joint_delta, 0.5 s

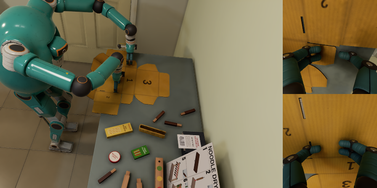R joints 86 40 -78 90 83 -80 -21, 477 -71 852, 1 1 -100, 1 100 1, 40, tips 0 -29 130, 12 28 130, -12 28 131. L joints 74 47 -62 80 81 -80 -44, 543 164 853, 3 -14 -99, 1 99 -13, 40, tips 0 29 129, 12 -28 131, -12 -28 131. Torso joints 474. Base. Camera 556 -1010 1956, 5 63 -77, 99 3 10

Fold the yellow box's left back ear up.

R494493491494493503499514t500495503i500508505m500508504 L513477499465498498481501t500500500i500500501m500500501 T499 B500500500
